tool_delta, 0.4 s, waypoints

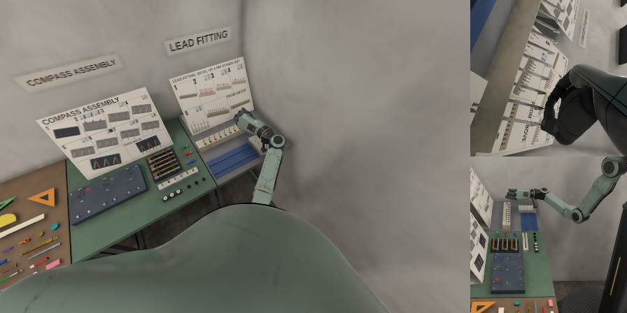R 47 614 685, -7 16 98, -96 -29 -2, 0, tips 22 49 129, 26 62 130, 8 53 80, -13 50 71. Base. Head 14 56. Camera 1531, 0 83 56, 100 0 0

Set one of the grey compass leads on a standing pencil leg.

R501500500500500500500t500502499i500498500m500500501r500500500 B500500500
